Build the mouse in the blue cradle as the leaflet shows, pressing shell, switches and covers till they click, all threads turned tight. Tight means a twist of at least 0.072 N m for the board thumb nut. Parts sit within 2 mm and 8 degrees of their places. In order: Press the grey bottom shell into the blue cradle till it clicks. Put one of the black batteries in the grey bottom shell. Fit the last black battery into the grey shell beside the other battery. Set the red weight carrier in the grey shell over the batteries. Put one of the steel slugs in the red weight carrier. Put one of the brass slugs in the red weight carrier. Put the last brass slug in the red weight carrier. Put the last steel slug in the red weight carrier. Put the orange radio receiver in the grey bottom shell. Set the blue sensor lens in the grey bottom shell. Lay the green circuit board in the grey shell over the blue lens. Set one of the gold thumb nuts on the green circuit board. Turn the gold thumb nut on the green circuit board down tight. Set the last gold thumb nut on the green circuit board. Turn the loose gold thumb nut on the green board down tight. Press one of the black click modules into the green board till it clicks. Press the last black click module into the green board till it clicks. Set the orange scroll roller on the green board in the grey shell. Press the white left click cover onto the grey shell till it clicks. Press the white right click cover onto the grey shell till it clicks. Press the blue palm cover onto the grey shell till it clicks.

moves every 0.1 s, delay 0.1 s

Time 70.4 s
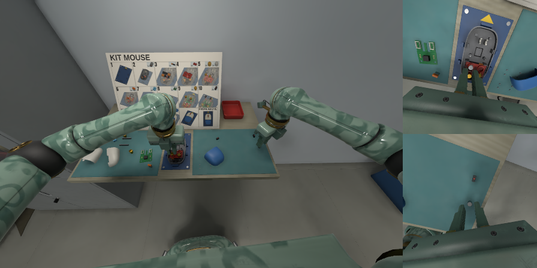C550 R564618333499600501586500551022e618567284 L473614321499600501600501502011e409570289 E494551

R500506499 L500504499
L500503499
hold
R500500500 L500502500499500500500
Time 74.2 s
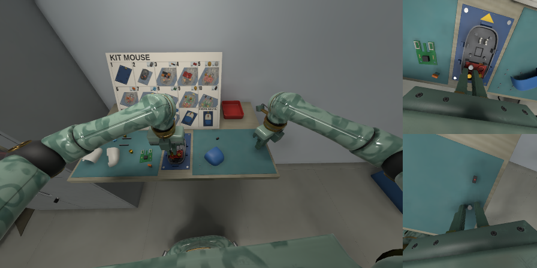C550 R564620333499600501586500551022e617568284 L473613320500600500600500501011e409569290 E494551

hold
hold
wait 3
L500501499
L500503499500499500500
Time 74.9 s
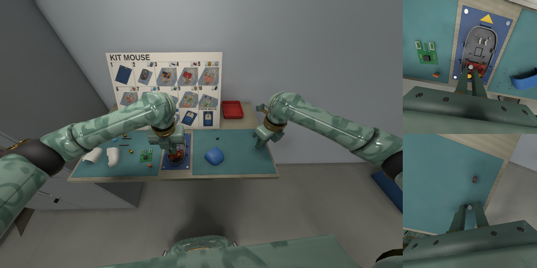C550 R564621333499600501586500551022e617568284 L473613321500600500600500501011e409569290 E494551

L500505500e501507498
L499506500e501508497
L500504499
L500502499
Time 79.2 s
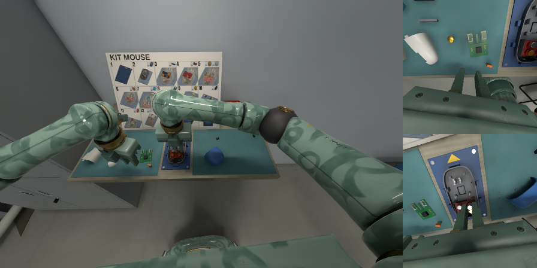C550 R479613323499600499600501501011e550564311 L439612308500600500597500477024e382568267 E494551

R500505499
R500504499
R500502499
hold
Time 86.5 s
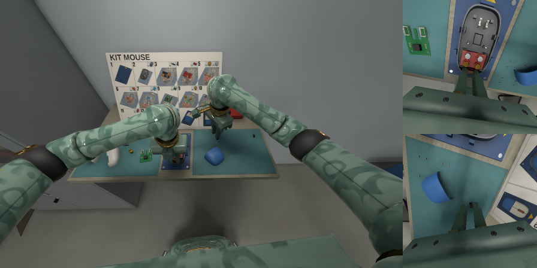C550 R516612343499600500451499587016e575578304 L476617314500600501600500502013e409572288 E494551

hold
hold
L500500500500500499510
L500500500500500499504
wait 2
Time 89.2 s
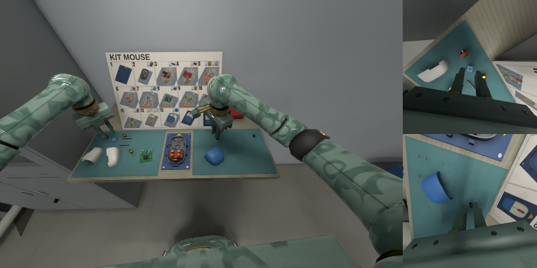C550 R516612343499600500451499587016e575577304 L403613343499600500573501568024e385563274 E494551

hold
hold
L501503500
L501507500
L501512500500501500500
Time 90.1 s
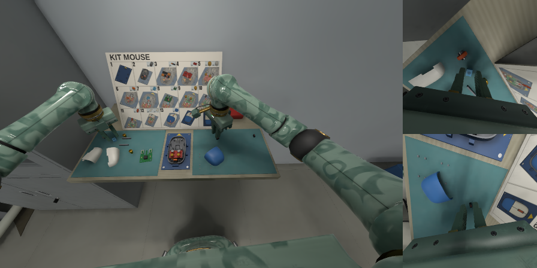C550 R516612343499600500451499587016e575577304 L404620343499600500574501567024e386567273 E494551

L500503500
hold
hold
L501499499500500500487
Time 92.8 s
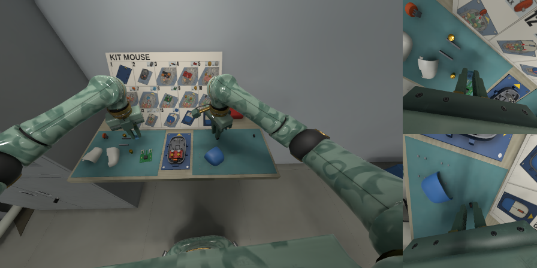C550 R516612343499600500451499587016e575577304 L441612338499600500593501536013e398566284 E494551

L563501490500518499500
L560503491500517500500e537507517
L551507492500514500500e535510513
L538511494500511500500
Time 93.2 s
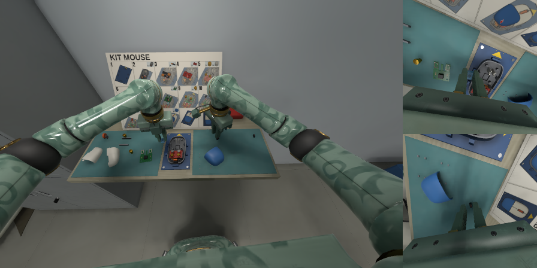C550 R516612343499600500451499587016e575578304 L465613335499600500599501512013e409568290 E494551

L521512497500506499500
L507510498500502499500
L501505499
L500502500
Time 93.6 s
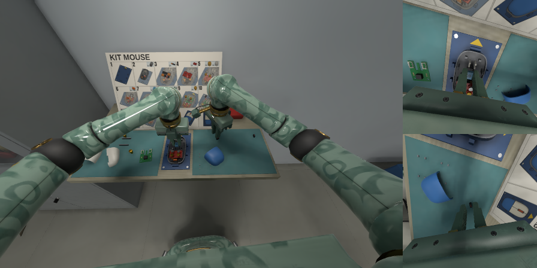C550 R516612343499600500451499587016e575577304 L476618333499600500600501502013e418572292 E494551

hold
hold
L500499499
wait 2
L500500499501500500500
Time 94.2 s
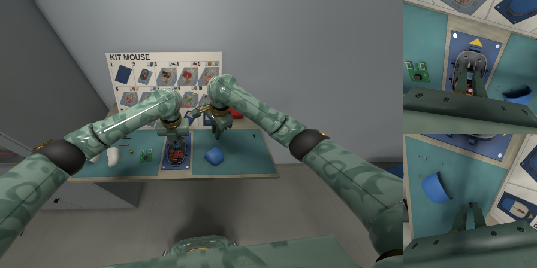C550 R516612343499600500451499587016e575577304 L476618333499600500600501502013e418572292 E494551

hold
L500501498501500500500
L499502499
L499505499
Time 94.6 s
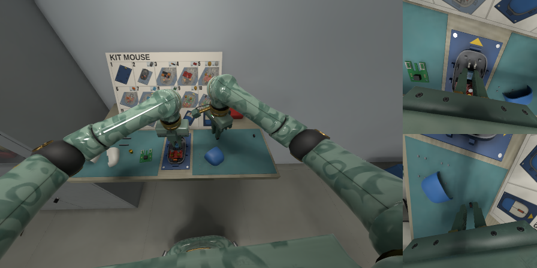C550 R516612343499600500451499587016e575577304 L476619333499600502600501502013e417573291 E494551

L500506500
L500505500
hold
L500501499
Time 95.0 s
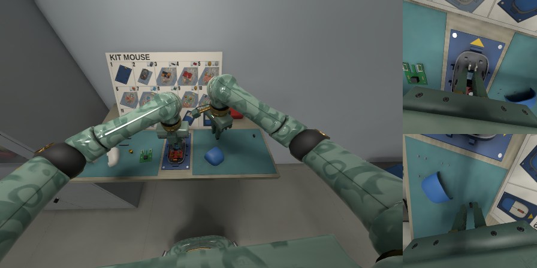C550 R516612343499600500451499587016e575578304 L476621333499600502600501502013e417574291 E494551

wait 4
L500500499500500501510
L500500499500500501504
L500500499500500500500
hold
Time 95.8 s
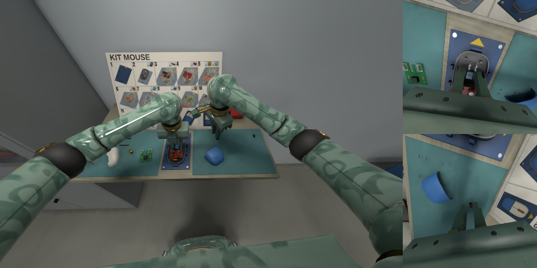C550 R516612343499600500451499587016e575578304 L476621333499600502600501502018e417574291 E494551

L500497500
L500494499
L494488497
L485482494500498500500
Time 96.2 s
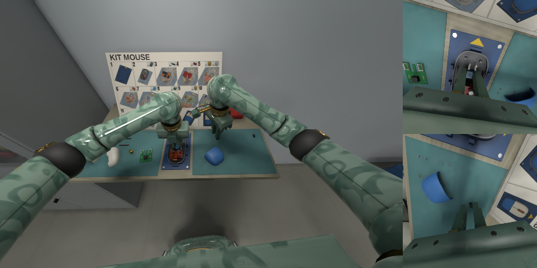C550 R516612343499600500451499587016e575577304 L476620333499600502600501502017e417573291 E494551

L471482488500496500500
L455489481499494500500e458494480
L447495479499493499507e454498472
L447498479499493500500e455497469
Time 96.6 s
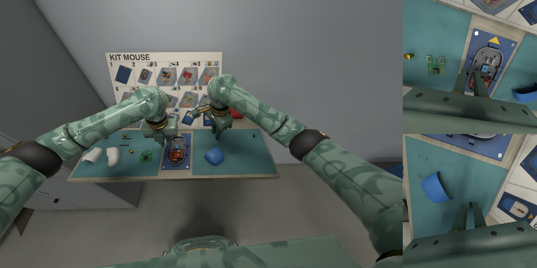C550 R516612343499600500451499587016e575578304 L460613327499600502600501509021e399569284 E494551

L459500483499494500500
L475500489499496500500
L488500494
hold
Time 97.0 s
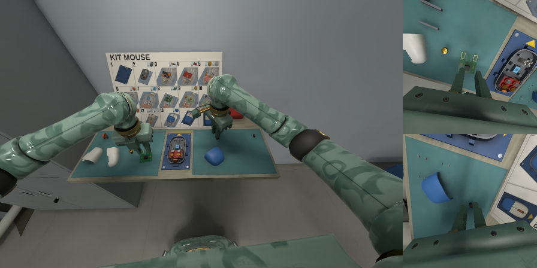C550 R516612343499600500451499587016e575578304 L445613320500600501599500516024e389568276 E494551

hold
L500500500
hold
hold
L500503500
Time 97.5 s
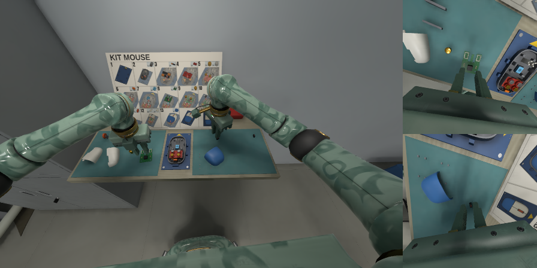C550 R516612343499600500451499587016e575578304 L445613320499600500599501516024e389568276 E494551

L500506500
L500511499
L500516499
L500515500
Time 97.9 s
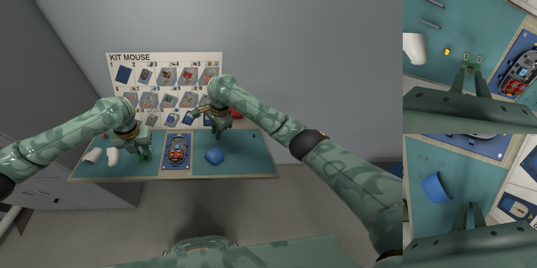C550 R516612343499600500451499587016e575578304 L445618320499600500599501516024e390571275 E494551

L500512500
L500507499
L501503499
hold
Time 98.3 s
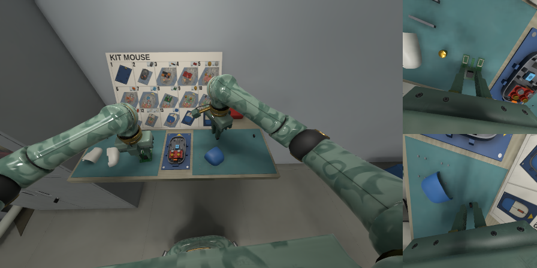C550 R516612343499600500451499587016e575578304 L445622320499600500599500516024e390573274 E494551

hold
L500500500500500500485
hold
L500499499
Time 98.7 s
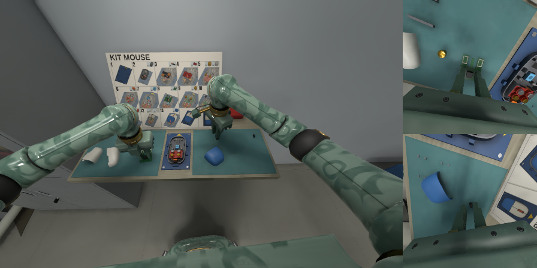C550 R516612343499600500451499587016e575578304 L445622320499600500599500516013e390573274 E494551

hold
hold
L500500500500500500496
L500500500500500500504
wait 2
L501495500
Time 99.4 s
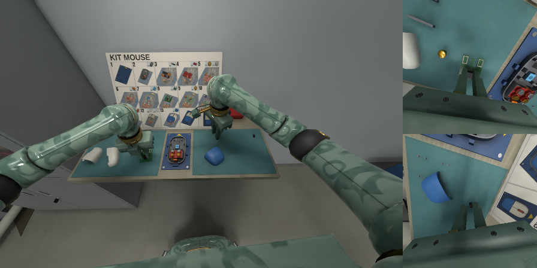C550 R516612343499600500451499587016e575578304 L445622320500600500599500516013e390573274 E494551

L504489501
L516483505500502500500
L531479511500504500500e522493525
L545484517500506500500e536496532
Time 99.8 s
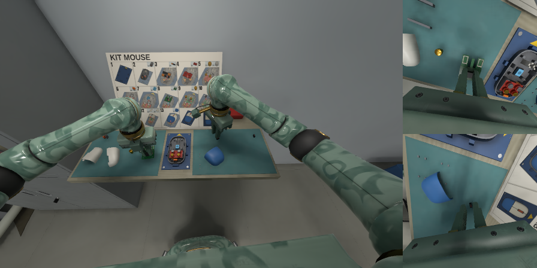C550 R516612343499600500451499587016e575578304 L452616323500600500599500513013e395570280 E494551

L553490521500507500500e546497533
L550495519500507500500e545499527
L542498515501506500500e539500519
L525500509501504500500
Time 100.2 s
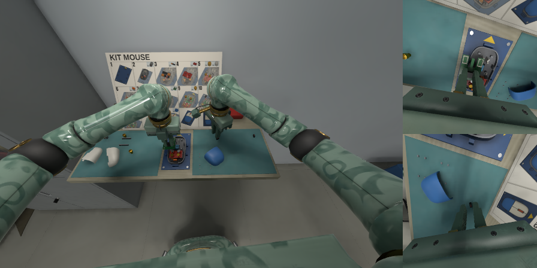C550 R516612343499600500451499587016e575577304 L473613331499600500600501503013e414569292 E494551

L511500504
L503500501
hold
hold
hold
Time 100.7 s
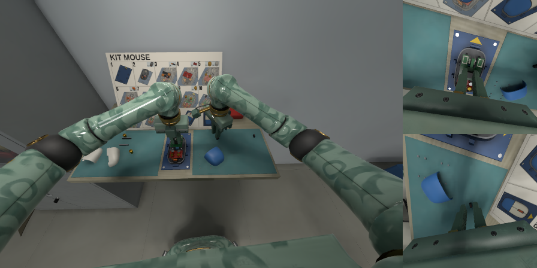C550 R516612343499600500451499587016e575578304 L476613332499600500600501502013e417569293 E494551

hold
L500502499
L500504499
L500507500
L500510500
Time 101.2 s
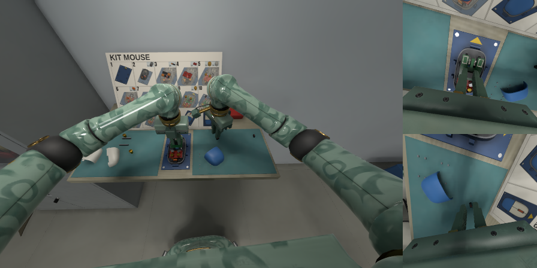C550 R516612343499600500451499587016e575578304 L476615332499600500600501502013e417570293 E494551

L500509499
L500507499
L500504499
L500502500
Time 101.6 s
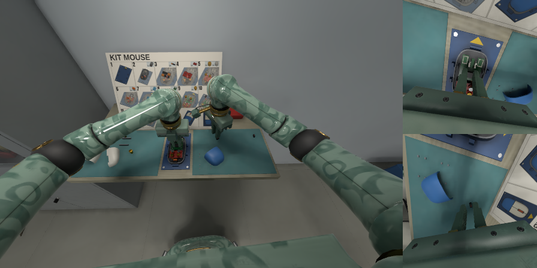C550 R516612343499600500451499587016e575578304 L476618332499600500600501502013e417572292 E494551

hold
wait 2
L500500499500501499510
L500500499500501499504
L500500499500500500500
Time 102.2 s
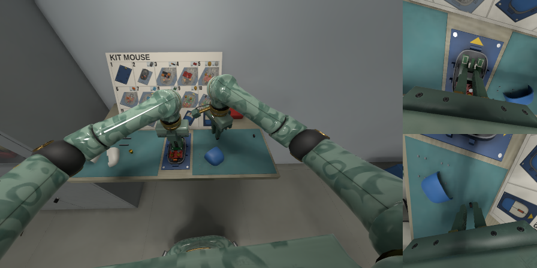C550 R516612343499600500451499587016e575578304 L476619332500600500600500501023e417573291 E494551

L500499500
L500497500
L500494499
L494490498
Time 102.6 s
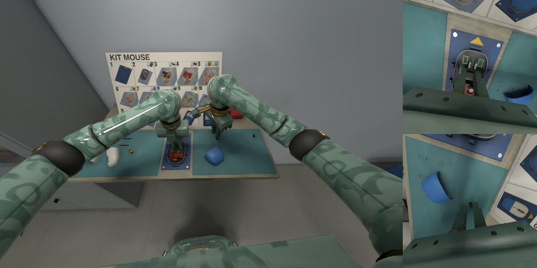C550 R516612343499600500451499587016e575578304 L476618332500600500600500501017e417572292 E494551

L484487498
L469488496e474495491
L452493493e462498482
L441498491500500500507e456499474
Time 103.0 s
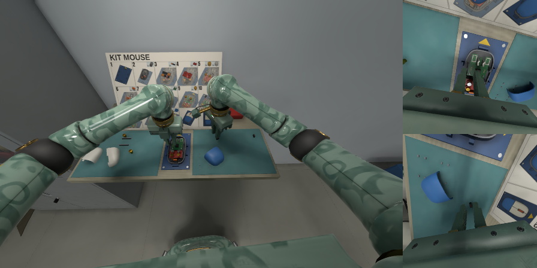C550 R516612343499600500451499587016e575578304 L466613331500600501600500501017e405570288 E494551

L437500491e457499470
L439500491e461498469
L445500491e468497471
L457500493
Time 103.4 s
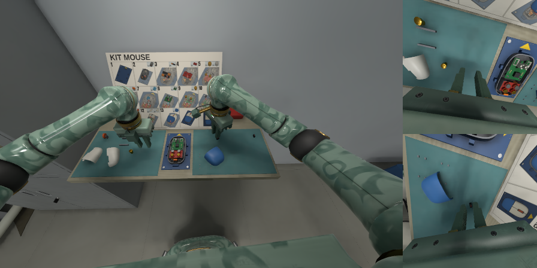C550 R516612343499600500451499587016e575578304 L442613328500600501600500501024e392569277 E494551

L474500496
L487500498500499501500
hold
hold
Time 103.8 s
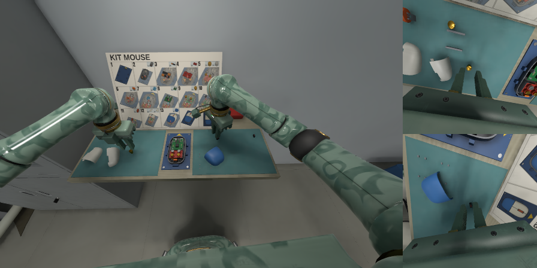C550 R516612343499600500451499587016e575578304 L429613326499600501600501502024e384568270 E494551

hold
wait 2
L500502500
L500506500
L500510500
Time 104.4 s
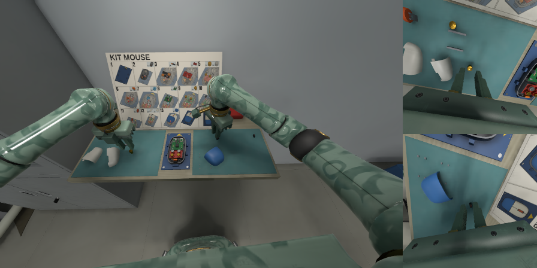C550 R516612343499600500451499587016e575578304 L429614326499600501600501502024e384569270 E494551

L500513500
L500511499
L500507499
L501503499
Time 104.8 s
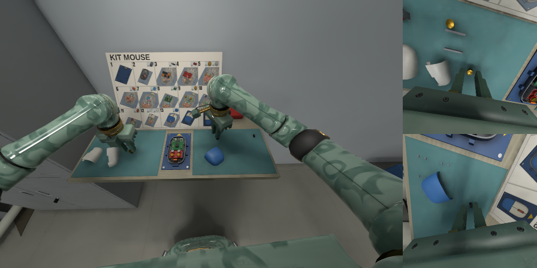C550 R516612343499600500451499587016e575578304 L429619326499600500600501502024e385571269 E494551

L501501500
hold
hold
L500499499500500500485
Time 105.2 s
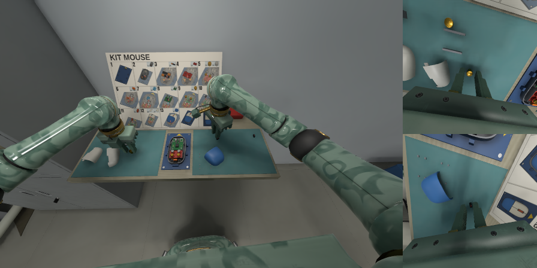C550 R516612343499600500451499587016e575578304 L429620326499600500600501502024e385572269 E494551

hold
hold
L500499500500500500495
hold
L500500500500500500495
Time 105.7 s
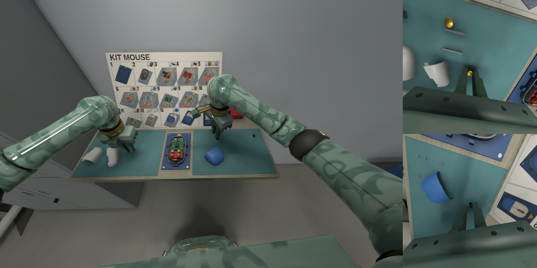C550 R516612343499600500451499587016e575578304 L429620326499600500600501502012e385571269 E494551

hold
hold
L501495499
L504490500500499500500
L518485501500495500500
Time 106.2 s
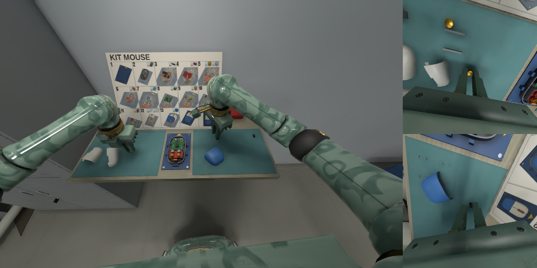C550 R516612343499600500451499587016e575578304 L430618326499600500600501502012e385570270 E494551

L534482501500491500500
L549485502500486500500e523494528
L558492503500483500500e532497532
L563496504500482500500e539497533
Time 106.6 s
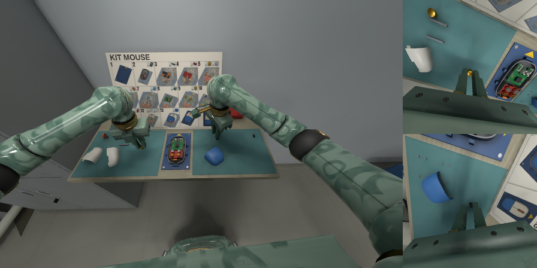C550 R516612343499600500451499587016e575577304 L446612327499600500598501519012e391568278 E494551

L563499504500482499500e542497530
L561500503500482499500e543498526
L553501502501484499500e540499520
L537502501501489499500
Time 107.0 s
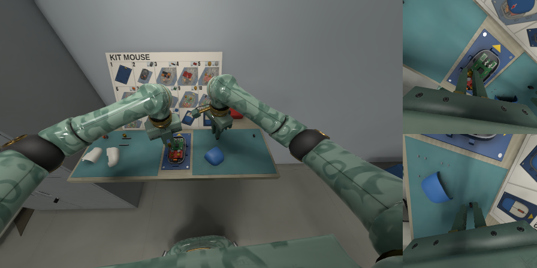C550 R516612343499600500451499587016e575577304 L475612329499600500589501546012e413566293 E494551

L521501501501494499500
L508501500
L502500500500499500500
hold
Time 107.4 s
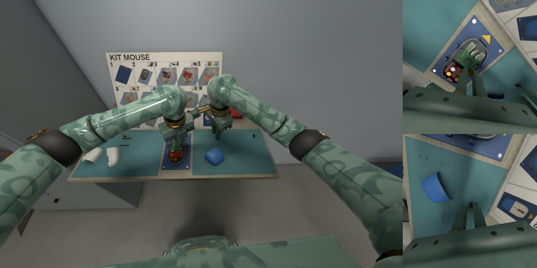C550 R516612343499600500451499587016e575578304 L481613329499600501586500551012e418566295 E494551

hold
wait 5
L500501499
L500503499
L500504499
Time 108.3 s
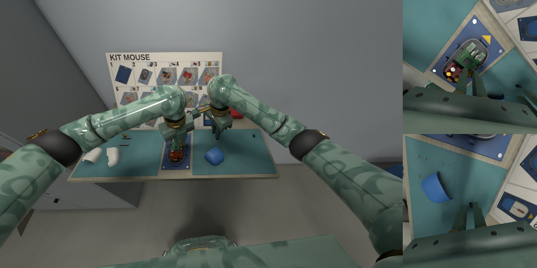C550 R516612343499600500451499587016e575578304 L480614329499600501586500551012e418566295 E494551

L499505499
hold
L500502500
hold
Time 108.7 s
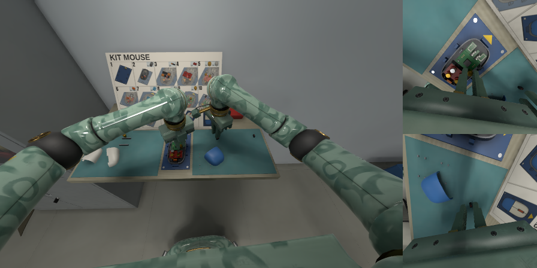C550 R516612343499600500451499587016e575578304 L480615329499600501586500552012e418568294 E494551

hold
hold
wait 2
L500500500500512500500
L500501500500525500500
